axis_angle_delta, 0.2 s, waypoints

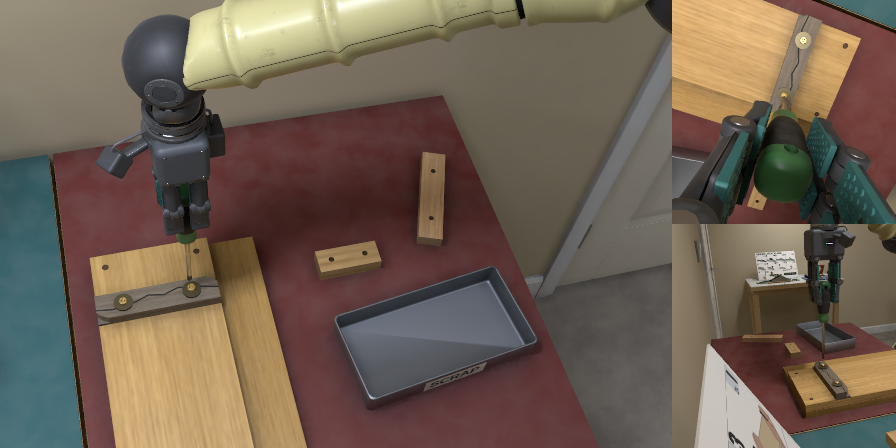R 809 14 249, 0 0 -100, 93 -38 0, 31. Base. Camera 274 316 1099, 39 -41 -82, -64 -77 8

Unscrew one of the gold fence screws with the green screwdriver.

position: 0.1 0.0 0.1; rotation: 0.00 0.00 -1.00 25.5; gripper: 0.0
base: 0.0 0.0 0.0
